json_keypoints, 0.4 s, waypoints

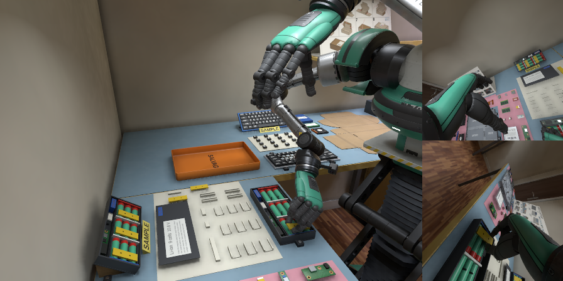R 414 -56 38, 54 -11 -84, 23 97 2, 7, tips 15 32 124, 15 62 126, 6 44 67, -10 41 59, -21 41 54. L 519 -9 408, 0 0 -100, -100 0 0, 96, tips 15 12 123, 21 -106 124, 4 -106 125, -13 -107 122, -28 -104 102. Base. Camera 833 347 531, -39 -82 -41, -90 44 -3
{"right": {"points": [349.7, -42.8, 138.1, 411.0, -69.0, 37.4, 417.1, -43.1, 37.9], "thumb": [15.1, 31.5, 124.4], "index": [15.4, 62.2, 125.8], "middle": [6.4, 44.1, 66.8], "ring": [-9.6, 41.3, 59.4], "little": [-21.3, 40.9, 53.6]}, "left": {"points": [518.9, -9.4, 528.4, 460.9, -9.3, 408.4, 576.9, -9.4, 408.4], "thumb": [15.0, 12.0, 123.1], "index": [21.1, -105.7, 124.2], "middle": [4.0, -106.2, 125.3], "ring": [-12.6, -106.9, 121.5], "little": [-28.1, -104.4, 102.2]}, "base": [0.0, 0.0, 0.000]}

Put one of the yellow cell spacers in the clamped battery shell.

{"right": {"points": [349.8, -42.7, 138.4, 410.8, -70.5, 37.8, 417.6, -41.3, 38.3], "thumb": [15.1, 28.8, 124.6], "index": [15.2, 64.4, 126.1], "middle": [6.3, 44.1, 66.7], "ring": [-9.7, 41.4, 59.3], "little": [-21.0, 40.9, 53.4]}, "left": {"points": [518.8, -9.4, 528.2, 460.8, -9.3, 408.2, 576.8, -9.4, 408.2]}, "base": [0.1, -0.1, 0.000]}
